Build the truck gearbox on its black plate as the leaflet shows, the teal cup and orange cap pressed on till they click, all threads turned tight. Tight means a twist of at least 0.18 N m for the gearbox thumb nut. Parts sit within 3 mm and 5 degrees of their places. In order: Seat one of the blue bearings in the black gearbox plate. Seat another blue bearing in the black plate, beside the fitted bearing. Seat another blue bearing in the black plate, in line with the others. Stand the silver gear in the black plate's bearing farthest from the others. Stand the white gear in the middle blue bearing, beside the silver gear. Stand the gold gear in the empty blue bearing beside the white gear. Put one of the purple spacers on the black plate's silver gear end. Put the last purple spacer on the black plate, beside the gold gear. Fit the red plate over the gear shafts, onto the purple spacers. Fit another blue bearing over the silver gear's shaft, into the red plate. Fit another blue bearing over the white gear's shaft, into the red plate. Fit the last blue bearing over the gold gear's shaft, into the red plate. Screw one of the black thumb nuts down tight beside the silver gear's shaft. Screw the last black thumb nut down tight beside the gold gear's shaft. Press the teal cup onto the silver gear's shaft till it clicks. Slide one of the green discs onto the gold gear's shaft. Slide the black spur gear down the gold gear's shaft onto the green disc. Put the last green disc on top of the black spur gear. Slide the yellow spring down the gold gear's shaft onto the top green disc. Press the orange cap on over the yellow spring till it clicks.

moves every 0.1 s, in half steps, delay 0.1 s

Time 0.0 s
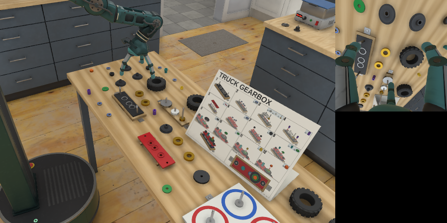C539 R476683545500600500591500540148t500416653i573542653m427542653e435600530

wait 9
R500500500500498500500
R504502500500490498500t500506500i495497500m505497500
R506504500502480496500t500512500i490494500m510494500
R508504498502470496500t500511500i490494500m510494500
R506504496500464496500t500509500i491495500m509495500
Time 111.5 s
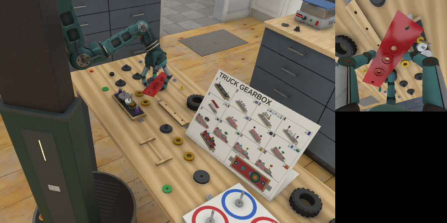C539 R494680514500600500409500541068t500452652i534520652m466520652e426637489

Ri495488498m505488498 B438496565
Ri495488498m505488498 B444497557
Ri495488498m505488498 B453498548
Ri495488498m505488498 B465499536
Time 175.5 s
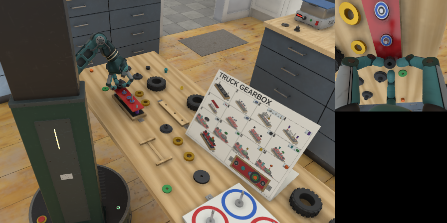C539 R453700531501600501400501506028t500473637i518510636m482510636e391671490

R523502468t500507497
R534498496i501501500
R532500523t500501500m506497498
R522502537t500499501m509495497
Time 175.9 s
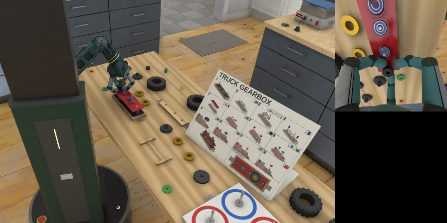C539 R455700526500600501400500506029t500480635i517510636m475514638e391671491

R495502533m508495497
R469500523m503498499
R457500507i493496498m499500500
R465502486i493496498
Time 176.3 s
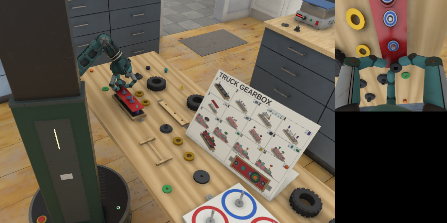C539 R456700531500600500400500506028t500479635i523513637m484509636e394671493

R489502467
R509504456i499500500
R523502470t500507497i501501500
R534500496t500505498
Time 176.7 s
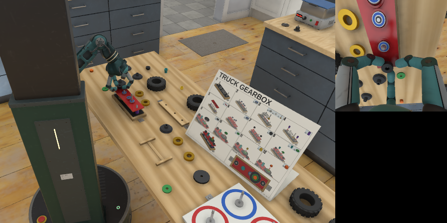C539 R454700527500600500400500506026t500476637i517510635m482511636e390671490

R532500523t500501499
R522502537t500499500m508495497
R495502533m508495497
R469500523m503499499
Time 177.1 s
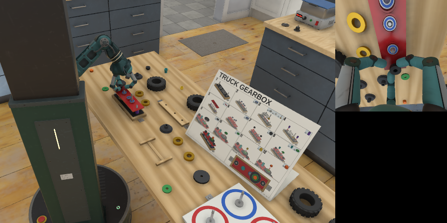C539 R458700530500600500400500506028t500480635i521512636m481511637e394671494

R458500505i493496498m499500500
R465500486i492496498
R488502465t500501500i496498499
R507504456t500505498i499500500
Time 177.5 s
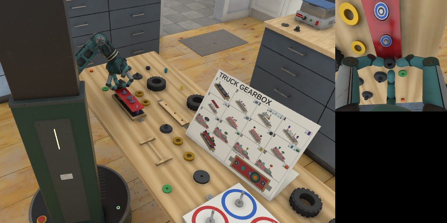C539 R453700531501600501400501506028t500474637i518510636m483510636e392671491

R523502470t500507497i501501500
R536498496t500505498
R532500523t500501500
R522502537m509495497
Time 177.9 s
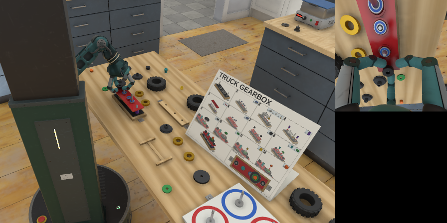C539 R455700526500600501400500506029t500480635i518510635m475514638e391671491

R495502533t500499501m508495497
R471500523m503498499
R458500505t500499500i493496498m499500500
R465500488i493496498
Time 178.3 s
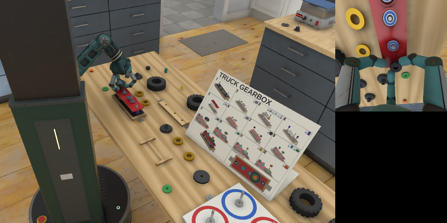C539 R456700531500600500400500507027t500480635i523513637m484509635e394671493

R495502483
R515504483t500505498i499500500
R516502487t500506497i501500500
R507498495t500504498
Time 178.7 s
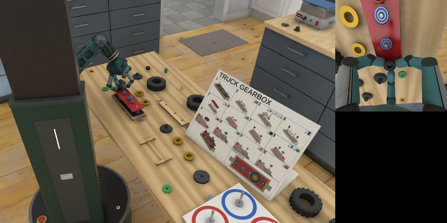C539 R454700530500600500400500506025t500477636i517510635m482510636e392671491

Rt500501500
Rt500499501
Rm501500500
hold
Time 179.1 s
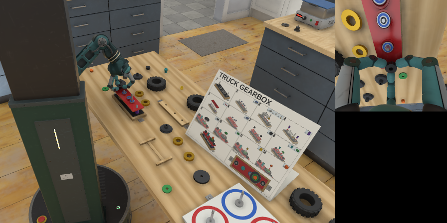C539 R455700529500600500400500507025t500480635i518510635m482511636e392671492

R490500500
R476500502
R477502494
R494502477
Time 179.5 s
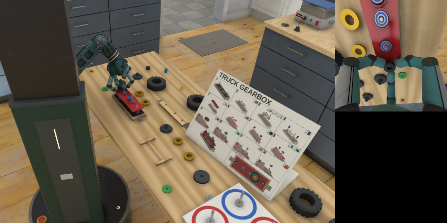C539 R453700529501600501400501507028t500474637i518510635m482510636e391671490

R514502473t500506497
R533502489t500506498
R536500510t500502499
R532502531m506496498
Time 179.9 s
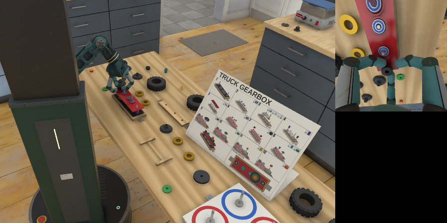C539 R456700527500600501400500506029t500480635i518510635m476514638e392671492

R508502535t500499501m508495497
R481500530
R462500516m501499499
R459502497i493496498m499500500
